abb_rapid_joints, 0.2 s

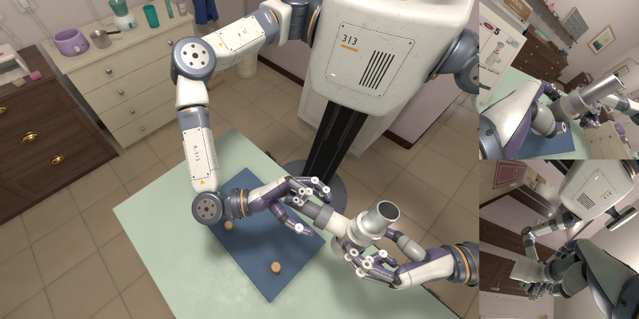R joints 92 18 -124 70 29 85 -22, 501 72 1072, 1 100 2, -97 0 23, 62, tips 15 8 124, 24 85 125, 6 86 126, -10 40 66, -21 39 59. L joints 18 53 -15 113 108 -45 41, 503 156 1078, -17 -97 -18, -98 14 12, 44, tips 9 -16 124, 24 -74 125, 6 -76 125, -10 -42 56, -22 -41 51. Torso joints 715. Base. Camera 720 55 1529, -44 -35 -83, -57 82 -4
T_ROB_R: MoveAbsJ [92.1,17.9,-124.2,69.5,28.7,85.2,-21.7], vmax, fine, tool0;
T_ROB_R: g_MoveTo 62.2;
T_ROB_R: Set_thumb [15.0,8.2,124.3];
T_ROB_R: Set_index [23.6,85.1,125.3];
T_ROB_R: Set_middle [6.3,85.7,125.5];
T_ROB_R: Set_ring [-9.8,40.1,65.9];
T_ROB_R: Set_little [-21.1,38.9,59.4];
T_ROB_L: MoveAbsJ [17.6,52.7,-14.7,112.5,108.5,-45.4,41.4], vmax, fine, tool0;
T_ROB_L: g_MoveTo 44.2;
T_ROB_L: Set_thumb [8.9,-15.8,123.8];
T_ROB_L: Set_index [23.8,-73.9,125.2];
T_ROB_L: Set_middle [6.1,-76.1,125.5];
T_ROB_L: Set_ring [-9.9,-42.5,55.9];
T_ROB_L: Set_little [-21.7,-41.4,50.7];
Set_torso [715.0];
Set_base [0.0,0.0,0.0];

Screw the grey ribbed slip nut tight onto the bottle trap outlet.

T_ROB_R: MoveAbsJ [98.9,20.3,-124.3,76.0,16.0,74.2,-38.9], vmax, fine, tool0;
T_ROB_R: g_MoveTo 62.4;
T_ROB_R: Set_thumb [14.6,8.4,124.3];
T_ROB_R: Set_index [23.6,84.9,125.3];
T_ROB_R: Set_middle [6.3,86.1,125.4];
T_ROB_R: Set_ring [-9.8,40.0,65.9];
T_ROB_R: Set_little [-20.8,38.9,59.4];
T_ROB_L: MoveAbsJ [17.5,52.7,-14.6,112.6,108.5,-45.3,41.4], vmax, fine, tool0;
T_ROB_L: g_MoveTo 29.1;
T_ROB_L: Set_thumb [16.7,-55.7,111.8];
T_ROB_L: Set_index [21.9,-53.8,119.2];
T_ROB_L: Set_middle [5.2,-56.0,118.5];
T_ROB_L: Set_ring [-10.0,-42.7,55.9];
T_ROB_L: Set_little [-21.0,-40.6,51.1];
Set_torso [715.9];
